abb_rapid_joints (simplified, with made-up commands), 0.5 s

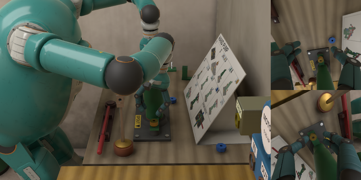R joints 93 58 -71 114 96 -88 -84, 396 -120 119, -18 2 -98, -93 34 18, 37, tips 0 -28 146, 12 27 146, -12 27 146. L joints 92 69 -70 127 -93 86 67, 394 172 130, 1 1 -100, 98 -21 1, 83, tips 0 50 145, 12 -49 146, -12 -49 147. Torso joints 426. Base. Camera 437 -1281 757, -7 90 -44, 100 6 -4
T_ROB_R: MoveAbsJ [93.4,57.5,-71.2,114.3,95.6,-87.7,-83.6], v10, fine, tool0;
T_ROB_R: g_MoveTo 37.3;
T_ROB_R: Set_thumb [0.0,-27.6,145.8];
T_ROB_R: Set_index [11.5,26.8,146.4];
T_ROB_R: Set_middle [-11.5,26.7,146.4];
T_ROB_L: MoveAbsJ [91.7,68.6,-70.0,127.0,-93.2,85.8,67.0], v10, fine, tool0;
T_ROB_L: g_MoveTo 82.6;
T_ROB_L: Set_thumb [0.0,50.4,145.4];
T_ROB_L: Set_index [11.5,-49.3,146.5];
T_ROB_L: Set_middle [-11.5,-49.2,146.7];
Set_torso [426.1];
Set_base [0.0,0.0,0.0];

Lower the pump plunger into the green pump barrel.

T_ROB_R: MoveAbsJ [95.5,59.5,-71.3,107.5,109.3,-92.5,-74.1], v80, fine, tool0;
T_ROB_R: g_MoveTo 38.2;
T_ROB_R: Set_thumb [0.0,-27.8,146.1];
T_ROB_R: Set_index [11.5,27.6,146.5];
T_ROB_R: Set_middle [-11.5,27.5,146.6];
T_ROB_L: MoveAbsJ [89.4,86.0,-65.8,130.4,-86.5,84.2,53.8], v200, fine, tool0;
T_ROB_L: g_MoveTo 83.5;
T_ROB_L: Set_thumb [0.0,50.8,145.1];
T_ROB_L: Set_index [11.5,-49.9,146.4];
T_ROB_L: Set_middle [-11.5,-49.8,146.6];
Set_torso [424.9];
Set_base [-0.1,-0.1,0.0];
